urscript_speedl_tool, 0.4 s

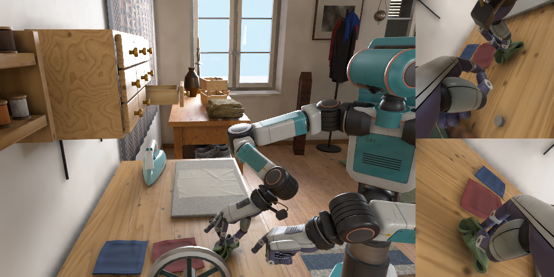R 66 528 671, -14 99 -1, -99 -14 1, 2, tips 22 56 113, 21 76 124, 4 71 123, -14 120 112, -32 109 94. L 159 480 522, -16 99 1, 85 14 -51, 0, tips 33 -78 94, 29 -110 116, 5 -29 74, -8 -26 69, -19 -28 64. Camera 570, 0 31 95, 100 0 0

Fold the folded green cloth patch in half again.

speedl(in_tool([0.000, 0.000, 0.000, 0.00, 0.00, 0.00]), a=5) # right
rq_move(208) # right
set_thumb([-0.009, -0.042, 0.021]) # right
set_index([0.000, 0.000, 0.000]) # right
set_middle([0.000, 0.000, 0.000]) # right
set_ring([0.000, 0.000, 0.000]) # right
set_little([0.000, 0.000, 0.000]) # right
speedl(in_tool([0.000, 0.000, 0.000, 0.00, 0.00, 0.00]), a=5) # left
rq_move(255) # left
set_thumb([0.000, 0.000, 0.000]) # left
set_index([0.000, 0.000, 0.000]) # left
set_middle([0.000, 0.000, 0.000]) # left
set_ring([0.000, 0.000, 0.000]) # left
set_little([0.000, 0.000, 0.000]) # left
